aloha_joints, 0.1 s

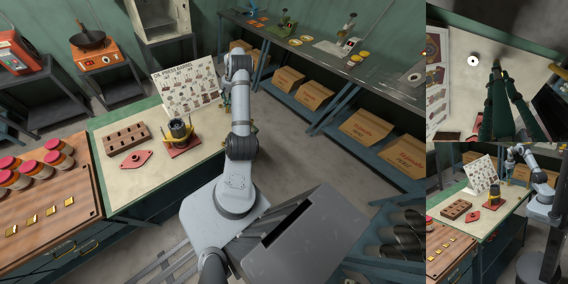R joints 45 -11 51 67 -20 72 -23, 564 -370 78, 0 -1 -100, -50 -86 1, 22. Torso joints 725. Base. Camera -1 129 746, 46 -31 -83, -56 -83 0
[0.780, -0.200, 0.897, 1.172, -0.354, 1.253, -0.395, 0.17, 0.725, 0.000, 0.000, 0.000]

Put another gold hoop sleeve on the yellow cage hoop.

[0.771, -0.203, 0.854, 1.179, -0.368, 1.295, -0.398, 0.11, 0.725, 0.000, 0.000, 0.000]
